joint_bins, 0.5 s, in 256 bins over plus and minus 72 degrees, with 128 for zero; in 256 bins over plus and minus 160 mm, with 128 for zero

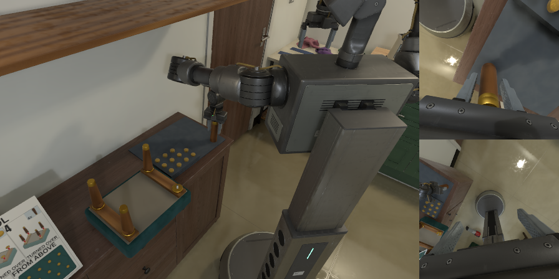R joints 159 8 -123 113 -40 55 -160, 381 -70 581, 0 0 -100, 0 -100 0, 110. L joints 76 38 -109 95 -63 -13 -65, 482 290 80, 0 0 -100, 51 86 0, 47. Torso joints 877. Base. Camera -652 525 970, 76 -14 -64, -14 -99 6

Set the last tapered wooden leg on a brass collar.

128 128 128 128 128 128 128 255 128 128 128 128 128 128 128 52 128 128 128 128
